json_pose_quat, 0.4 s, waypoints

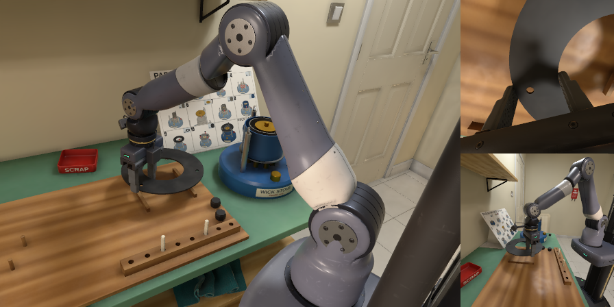R 559 69 99, 0 1 -100, 21 -98 -1, 57. Base. Camera -44 524 650, 51 -69 -51, -77 -64 10
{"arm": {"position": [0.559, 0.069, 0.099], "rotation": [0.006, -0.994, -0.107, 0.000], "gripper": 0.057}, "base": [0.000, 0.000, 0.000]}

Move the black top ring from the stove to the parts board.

{"arm": {"position": [0.560, 0.068, 0.038], "rotation": [-0.002, -0.994, -0.114, -0.001], "gripper": 0.047}}
